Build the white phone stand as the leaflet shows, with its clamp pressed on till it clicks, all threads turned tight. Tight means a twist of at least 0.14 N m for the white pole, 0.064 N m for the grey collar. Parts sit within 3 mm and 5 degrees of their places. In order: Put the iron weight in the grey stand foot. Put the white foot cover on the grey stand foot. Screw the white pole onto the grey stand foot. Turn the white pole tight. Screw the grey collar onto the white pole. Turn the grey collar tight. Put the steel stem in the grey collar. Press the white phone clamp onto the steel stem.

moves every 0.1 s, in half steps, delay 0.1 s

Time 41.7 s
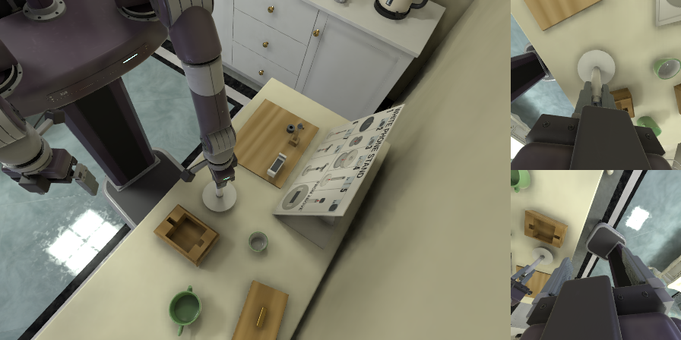C563 R412654312500600500400500498094e397531329 L490695339500600500524500403019e474574364

L498506501500616500500
L498506504500616500500
L498508504498616501500
L498506504498616501500
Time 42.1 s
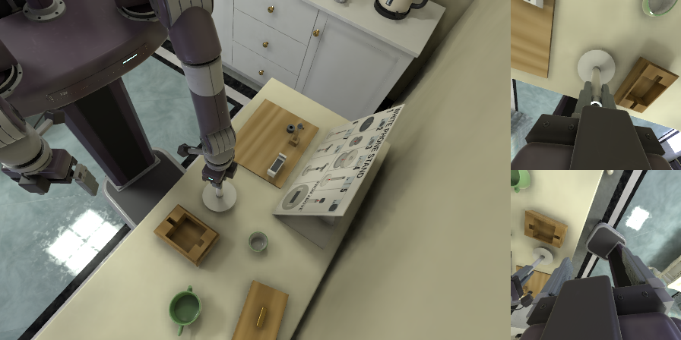C563 R412654312500600500400500498094e397531330 L490695339500600500444500417019e474574364

L498506504500616500500
L498508504500618500500
L498508504500618500500
L498506504498616501500
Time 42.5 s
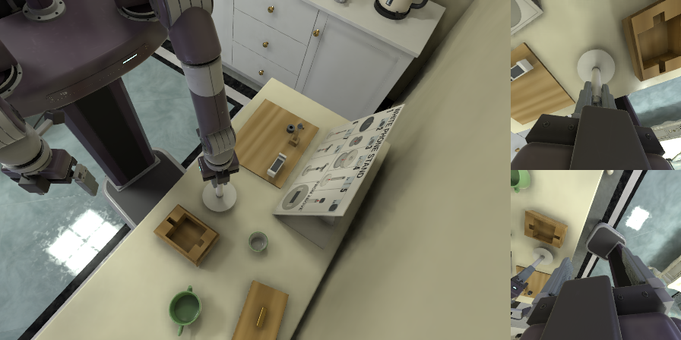C563 R412654312500600500400500498094e397531330 L490695338500600500401500486019e474574364

L499506503498616501500
L499508503500616500500
L498508504500616500500
L501506504498616501500
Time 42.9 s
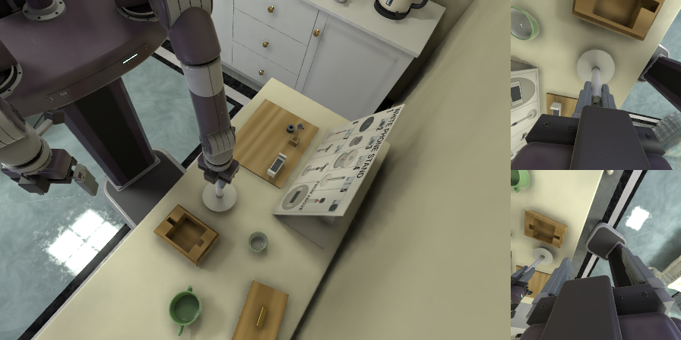C563 R412654312500600500400500498094e397531330 L489695338500600501430500572019e474574364

L501506504498618501500
L499508503500618500500
L499508503500616500500
L501508504498616501500
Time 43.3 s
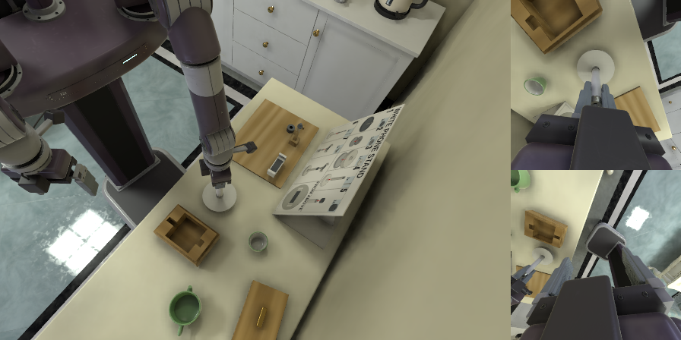C563 R412654312500600500400500498094e397531330 L489695339500600500496500600019e474574364

L501506504498616501500
L499506503500592500512
L499506503500548500500
hold
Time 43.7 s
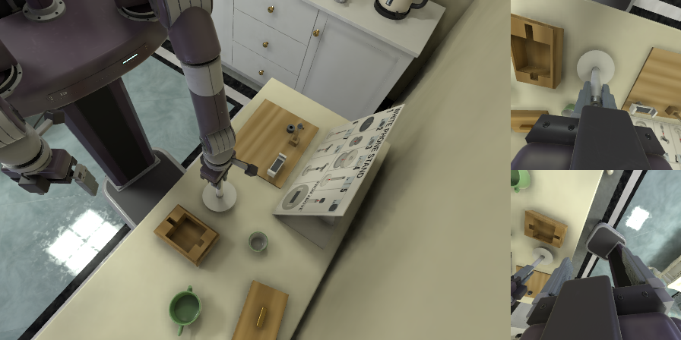C563 R412654312500600500400500498094e397531330 L489696339499600501556500583031e474575364

L499498503
L499490503500474500500
L498488501500430500500
L498492501500398500500
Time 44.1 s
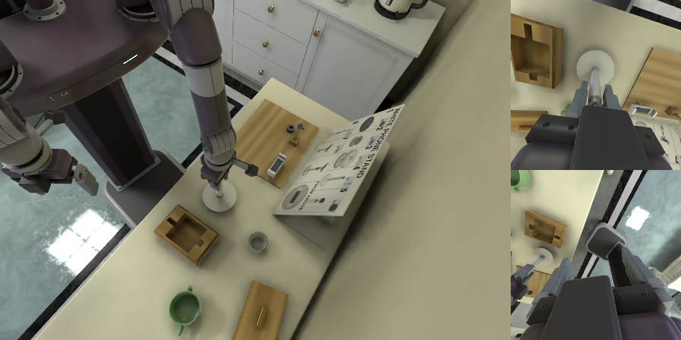C563 R412654312500600500400500498094e397531330 L490695339499600500536500593031e474574364

L499496503500386500500
L499498503500384500500
L499498503502384499500
L498500501502386499500
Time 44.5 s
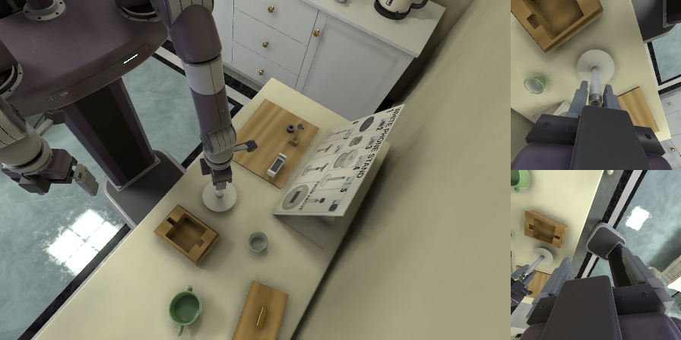C563 R412654312500600500400500498094e397531330 L490695339500600500455500589031e474573365

L498500501500386500500
L499500503500384500500
L499498503500384500500
L498498501500384500500
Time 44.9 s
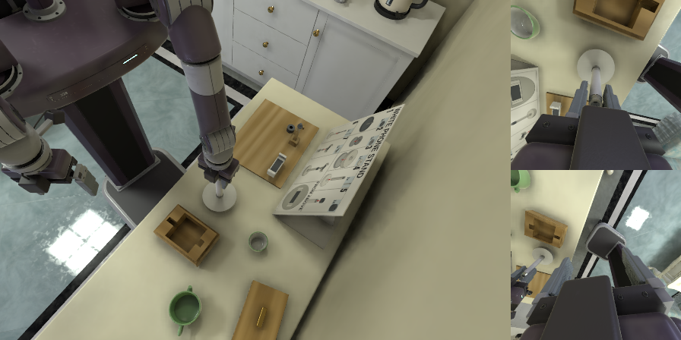C563 R412654312500600500400500498094e397531330 L490695339500600500404500527031e474574365

L498498501500384500500
L499498503500386500500
L499498503500386500500
L499500503500384500500
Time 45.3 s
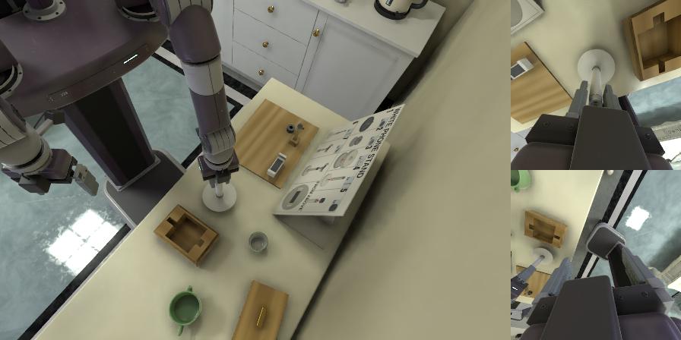C563 R412654312500600500400500498094e397531330 L490695339500600500422500438031e474574365

L498500501500384500500
L498500501500384500500
L499498503500386500500
L499498503500386500500
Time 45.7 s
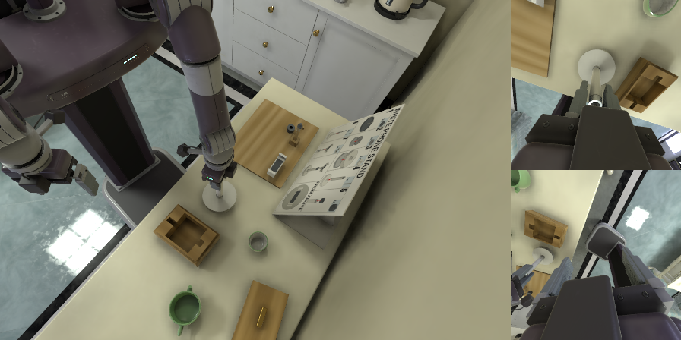C563 R412654312500600500400500498094e397531330 L489695339500600501484501401031e474574364

L499498503500384500500
L498498501500384500500
L498498501500384500500
L498500501500386500500
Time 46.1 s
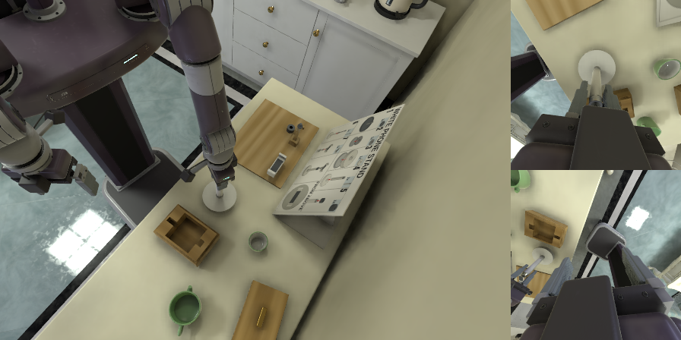C563 R412654312500600500400500498094e397531330 L489695339499600501563501422031e474574365

L499500503500386500500
L501498502499384498500
L501498502499384498500
L498498501500410500500
